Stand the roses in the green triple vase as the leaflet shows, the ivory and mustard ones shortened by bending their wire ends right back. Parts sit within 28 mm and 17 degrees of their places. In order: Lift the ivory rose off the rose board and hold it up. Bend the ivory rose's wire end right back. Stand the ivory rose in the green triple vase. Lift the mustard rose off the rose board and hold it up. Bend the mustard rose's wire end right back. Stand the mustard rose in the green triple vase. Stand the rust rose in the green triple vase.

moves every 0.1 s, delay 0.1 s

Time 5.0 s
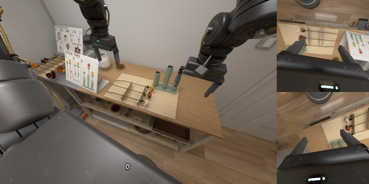C548 R557571317500600500412500547110e579474258 L464565360501600500412501547110e411487326

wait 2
L499500499
L497500498499501499500
L494501497499501498500
L492502495498502497500
L490503494498503496500
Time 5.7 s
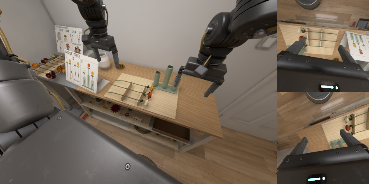C548 R557572317500600500412500547110e579474258 L463565359502600499412502548110e408488326

L489503492498503496500
L488504491497504495500
L488505489497505494500
L488507488497506493500e471522496
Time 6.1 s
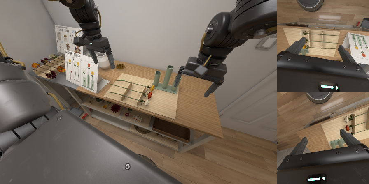C548 R557572317500600500412500547110e579474258 L458567356508600495415509552110e400492324

L487508486496507492500e470526496
L488510484496508491500
L489511482496509490500
L491512481497510489500
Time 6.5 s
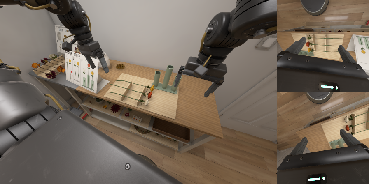C548 R557572317500600500412500547110e579474258 L453570350519598489422522559110e388502322

L493514479497511487500
L496515478497512486500
L498517478499515485500
L502520479501518484500
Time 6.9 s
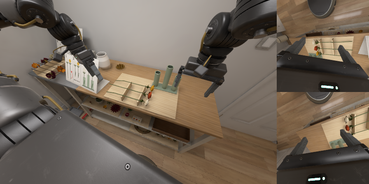C548 R557571317500600500412500547110e579474259 L450576342534592481438537569110e375519319

L506524480504521482500
L511526485509524481500
Re501500500 L515527492513527481500e496551500
L518527498516527484500e503541506
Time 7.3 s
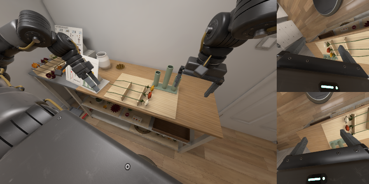C548 R557571317500600500412500547110e579474258 L452585334550583474472543586110e368544317

L522527501519528485500e508538511
L525527501520529486500e511534511
L527525501520529487500e514529514
L529522500521530487500e518526518
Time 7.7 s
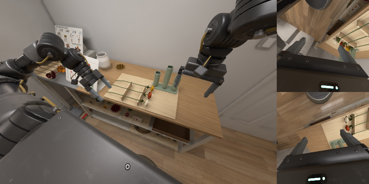C548 R557572317500600500412500547110e579474259 L461597334558577473518521596110e370560321

L532521499523531488500e522524521
L534520497524532488500e524517523
L535518496525534489500e527513525
L534516495525535490500e531509527
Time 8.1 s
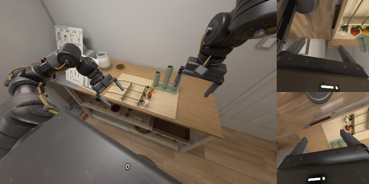C548 R557572317500600500412500547110e579474259 L474606333559576471559485579110e379570329

L533515495525535491500e532504527
L531514495526535492500e532499526
L528513495526536493500e534494526
L525511495526536495500e534489525
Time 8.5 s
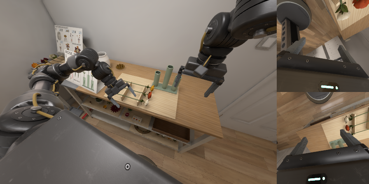C548 R557571317500600500412500547110e579474258 L488613331554579470584454529110e393572341

L522510497526536496500e534484524
L519510499526537497500e533480522
L514509502525536499500e531478519
L510508505524535500500e532473517
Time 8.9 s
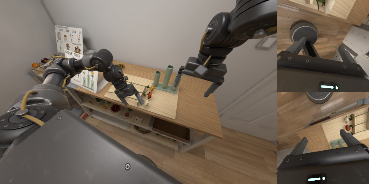C548 R557572317500600500412500547110e579474259 L498617330544586475579450465110e407566351

L507507507523534502500e528473514
L504506510523532503500e528469512
L501504512522530504500e526469509
L498502514520529505500e523470506
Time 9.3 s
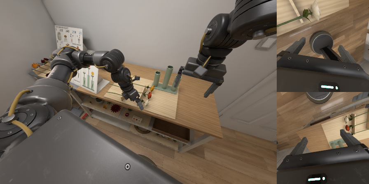C548 R557572317500600500412500547110e579474259 L501621333533594487550471418110e420555357

L496500516519528506500e521468504
L494500517518525507500e519471503
L493498518517523507500e517471501
L492497518515521508500e515474500
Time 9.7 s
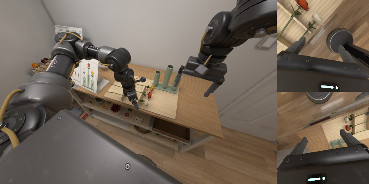C548 R557572317500600500412500547110e579474259 L499621340522597506509504400110e430539359

L492496518513518508500e515475498
L492495517512516507500e512477497
L493495515510514506500e511479496
L493495513509511506500e507483498
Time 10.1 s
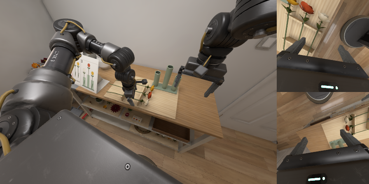C548 R557572317500600500412500547110e579474259 L496620347516597518485520403110e434532358

L494495512507509505500e507486497
L495496509506507505500e505489499
L497497507504505503500e505492498
L498498503502503502500
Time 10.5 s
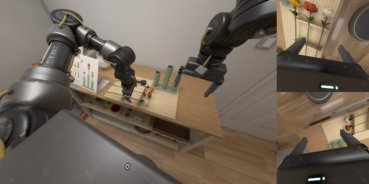C548 R557572317500600500412500547110e579474259 L494618352511596526469529409110e437526357

hold
hold
L500500500
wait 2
R501504501503503502460 L501509502500500500460
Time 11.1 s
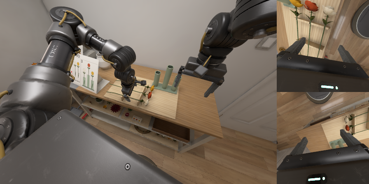C548 R557572317500600500412500547110e579474259 L493618353510595528466530411110e437524357

R501509503507506503460 L502519505500500500460
R502514505510509505460 L504528508500500500460
R502517506511512507500e531510500 L504533510500500500460
R503518506512512508460e538515501 L503532510501500500460
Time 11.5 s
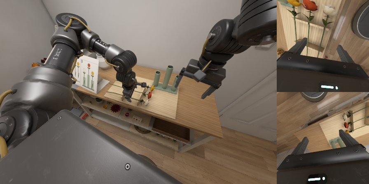C548 R558575318496600509416492553096e585475258 L494625355510596528466530411093e438530359

R503517507512512509460 L503528508501500500460
R503517506512512509463 L502521506500500500463
R502517506512512510500e533519502 L502514504
R501517506512512510500e537525504 L500507502
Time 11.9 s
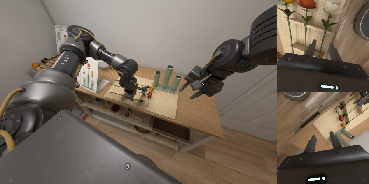C548 R559582321487596527429473565039e598481259 L495636358510595528466530411036e439540360

R502516506511512511500
R503516506511511511500
R503516505511510512500e532531502
R502516505510510513500e537539502 L500500500
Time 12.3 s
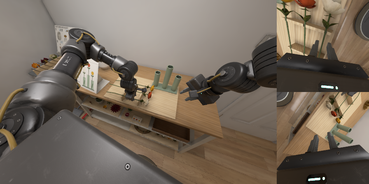C548 R560590324479587545446452569031e612491260 L495638359510595528466530411028e439542361

R503516506510510513500e535542501
R503516506510510513500
R502516505510509514500
R502516505510509514500
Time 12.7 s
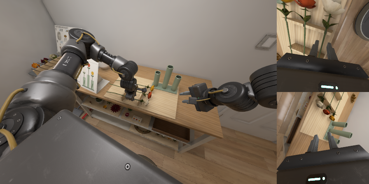C548 R561597327471573562470432567031e629512260 L495638359510595528466530411028e439542360

R503515505509508515500
R503515505509508515500
R503515505509507516500
R503515505509506516500
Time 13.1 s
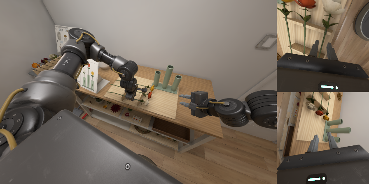C548 R562603329465557574493420559031e641536256 L495638359510595528466530411028e439542361

R503515505509506516500e517566480
R503515504509506516500e510560482
R501515504509505516500e502541493
R498513504507503515500e488506520
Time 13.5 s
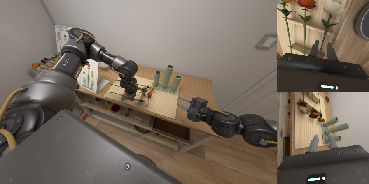C548 R563610331461540583518415549031e646558250 L495638359510595528466530411028e439542361

R501508504506502511500e478480540
R504504504505502508500e482487530
R504506502504502509500e490509514
R504510502506502514500e496530502
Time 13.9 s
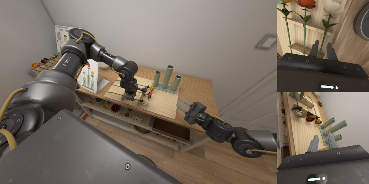C548 R565614332459527587533415542031e640555260 L496638359510595528466530411028e440542360

R504513503508502516500e495541500
R503513503508502515500e494542498
R501511503507502513500e496541492
R501508503506501510500e498534489
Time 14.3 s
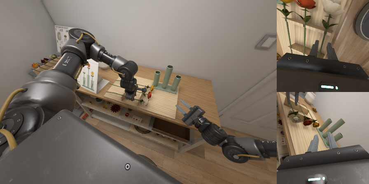C548 R565619333457509590551420533031e637572260 L495638359510595528466530411028e439542361

R502506500504501506500e500523490
R502502499502500503500e500512494
hold
hold
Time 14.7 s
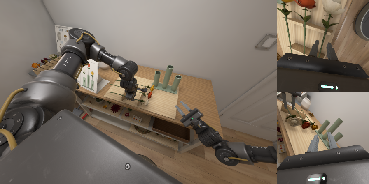C548 R566621334458502591558423528031e637578257 L495638359510595528466530411028e439542361

R499500501
hold
R500500500499500503500 L501503500
R500500500495501511500e504507490 L502516504
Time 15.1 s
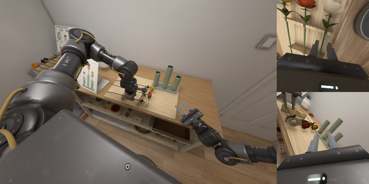C548 R566621334457502590557423529031e637578257 L495638359510595528466530411028e440542361

R500500500490501520500e507513481 L503527508
R500500500488500524500e508515477 L502527508
R500500500490500523500e506515479 L502519505
R500500499494500514500 L501510502
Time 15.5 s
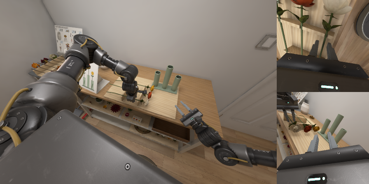C548 R566621334458502591574443536031e639582250 L496647361510596528466530411028e440548361

hold
L500500500
R500500500
L500499500500500500472
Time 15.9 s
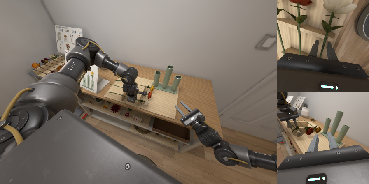C548 R566621334457502590580455539031e640585248 L497650362510595528466530411028e441550361

R500500500498500505500e501504495
R500500500494500511500e502509489
R500500499490501520500 L500493500500500499500
R500499499487501528500 L501482501
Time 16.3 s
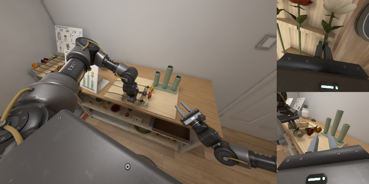C548 R566621334457502590583462540031e640586246 L497650362510596528466530411005e441550361

R500499500485501534500 L503467500499499496500
R500500500484500535500 L506455499498498491500e477470495
R500500499484500535500 L510447500497497487500
R500499499484501534500e500502496 L513445500496497484500
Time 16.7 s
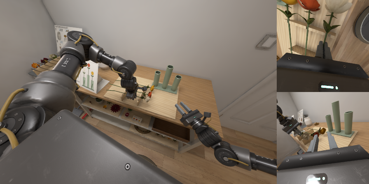C548 R566621334457502590589518542031e641589242 L498634362518595527471531410003e431538359

R500499500483501534500 L517445501496496483500
R499500501483501535500 L521446502496495482500
R500501500484501535500 L525449502495495482500
R501500499484501535500e500504496 L529450502495494482500
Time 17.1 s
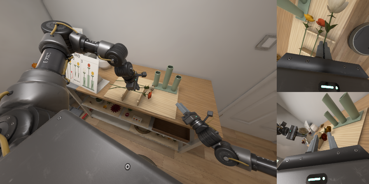C548 R566621334458502591572561532031e641591240 L505614362537590524483532407002e422533356

R500500499484500535500 L531453503496494482500
R500499500484500535500 L533455504496493482500
R500500500484501534500 L535457505495493483500e502492499
R500500500483501535500 L538459505495493483500e508493501
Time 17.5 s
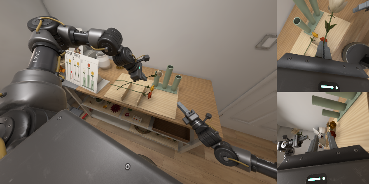C548 R566621334457501590526596511031e641593238 L519592364559578522501526404002e418529354

R501500500483501535500 L541461505496492482500e512497503
R501500500484501534500 L543464506496492483500e517499505
R500500500484501535500 L546466507496491483500e523498506
R500500500484500535500 L547468508496491483500
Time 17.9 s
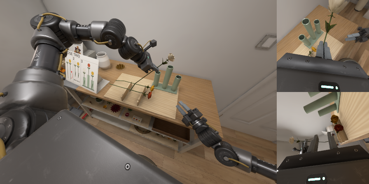C548 R566621334458502591482598490031e641594236 L534578366572565524515519403002e422527355

R500500500484500534500 L548471507497491484500
R500500500484501534500e500502498 L550472508497490484500
R500500499484501535500 L548476508497490485500
R500500500484501535500 L544480507498491487500
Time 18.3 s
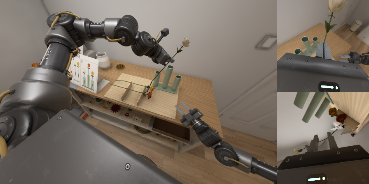C548 R566621334458502591438572470031e640596235 L554565369581549531532508405002e436527358

R500500500483500535500 L534485505499493489500
R500500500484500535500 L524490504500495492500
R500499499486501531500e499503497 L514494503500497495500
R499500500489501523500 L506498501
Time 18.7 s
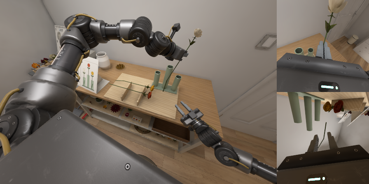C548 R566621334458502591412524458031e640598233 L569558371585537539542499409002e448529359

R497500505493500514500
R493500513
R488500524
R484501535
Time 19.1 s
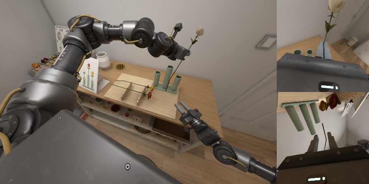C548 R565621336458502591409498458031e639599235 L571558372585535539543499410002e450530359

R481500541e480503536
R480500541e478501537
R481501538e477501534
R484501534e478501529
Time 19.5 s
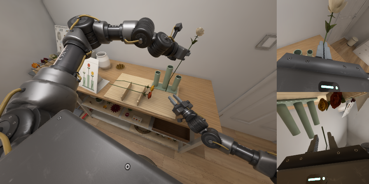C548 R556621354457502590410498457031e628601252 L571558372585535539543499410002e450530359

R488500527
R491500520
R494500512
hold
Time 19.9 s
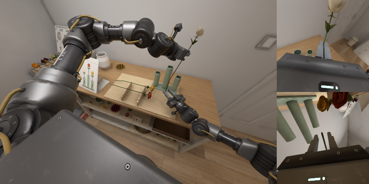C548 R552622365458502591409499458031e622601259 L571558372585535539543499410002e450530359

hold
hold
hold
R500500501501500500469
R500499502502500499500
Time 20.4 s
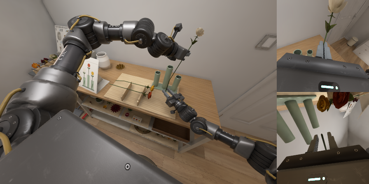C548 R551622365458502591409499458031e622601259 L571558372585535539543499410002e449530359

R502499503502500496500
R505499503503500493500
R509499504505500490500
R511498505506500487500
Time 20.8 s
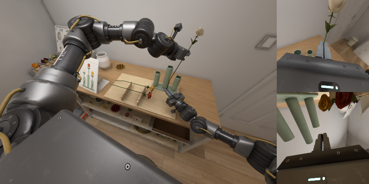C548 R553622367458501591410506458005e622600260 L571558372585535539543499410002e449530359

R513497506508500484500 L500500500499500501500
R514496506509500482500
R515494507509500481500e507485505
R515493507509500481500e507484506
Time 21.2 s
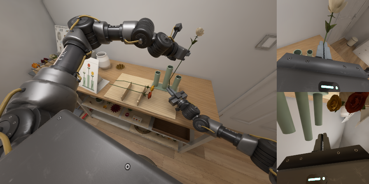C548 R557621369458501591413528459005e624597260 L571558372585535539543498410002e449530359

R514492506508500481500e507484505
R513491506508500482500e506485504
R512489506509500482500e505485504
R512489506509500481500
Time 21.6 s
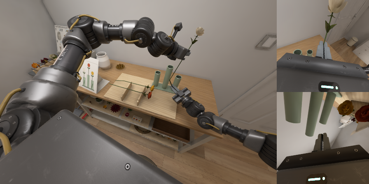C548 R563617371458501591424555464005e627590263 L571558372585535539543498410002e449530359

R511488505509501481500
R510487505509500482500
R509486504508500482500
R508485504508500482500
